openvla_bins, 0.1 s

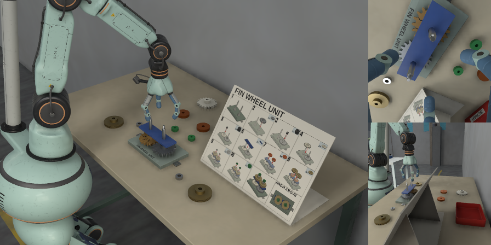R -85 -36 1695, 0 84 54, 78 -33 53, 91, tips 0 -54 146, 46 27 147, -47 27 146. Base. Camera 1883, 1 -84 -54

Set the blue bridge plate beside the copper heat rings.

128 139 134 128 128 128 164 128 128 128 128 128 128 128 128 128 128 128 128
